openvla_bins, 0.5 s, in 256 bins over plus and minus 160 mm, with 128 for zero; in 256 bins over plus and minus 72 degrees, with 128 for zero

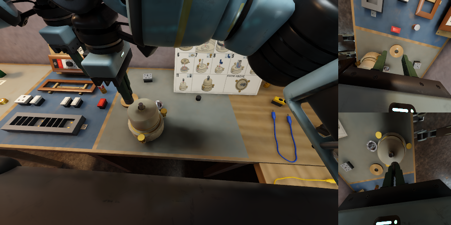R -114 -53 305, 0 57 82, -4 82 -57, 7. L -257 -150 370, -1 56 83, 4 -83 56, 42. Base. Camera 1245, 0 -57 -82

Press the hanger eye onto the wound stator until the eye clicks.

140 127 131 128 128 128 0 128 128 128 128 128 128 97 128 128 128
